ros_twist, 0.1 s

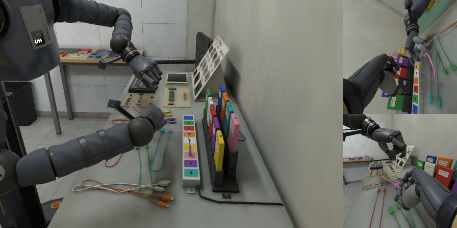R 417 -3 855, -35 66 -67, 57 71 40, 1, tips 18 35 106, 18 58 108, 7 45 62, -10 43 56, -22 42 51. L 448 79 935, 52 -5 -85, -41 86 -31, 14, tips 17 -27 107, 17 -67 108, 6 -44 75, -10 -40 66, -21 -39 59. Base. Camera 536 -781 1265, -3 90 -44, 100 4 1

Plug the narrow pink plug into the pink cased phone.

right_twist: {linear: {x: 0.082, y: 0.115, z: 0.007}, angular: {x: 0.72, y: 0.46, z: -0.19}}
right_gripper: {position: 0.000}
right_thumb: {thumb_x: 0.000, thumb_y: 0.000, thumb_z: 0.000}
right_index: {index_x: 0.000, index_y: 0.000, index_z: 0.000}
right_middle: {middle_x: 0.000, middle_y: 0.000, middle_z: 0.000}
right_ring: {ring_x: 0.000, ring_y: 0.000, ring_z: 0.000}
right_little: {little_x: 0.000, little_y: 0.000, little_z: 0.000}
left_twist: {linear: {x: -0.025, y: -0.036, z: -0.024}, angular: {x: -0.03, y: -0.12, z: 0.05}}
left_gripper: {position: 0.013}
left_thumb: {thumb_x: 0.000, thumb_y: 0.000, thumb_z: 0.000}
left_index: {index_x: 0.000, index_y: 0.000, index_z: 0.000}
left_middle: {middle_x: 0.000, middle_y: 0.000, middle_z: 0.000}
left_ring: {ring_x: 0.000, ring_y: 0.000, ring_z: 0.000}
left_little: {little_x: 0.000, little_y: 0.000, little_z: 0.000}
cmd_vel: {linear: {x: 0.000, y: 0.000}, angular: {z: 0.00}}
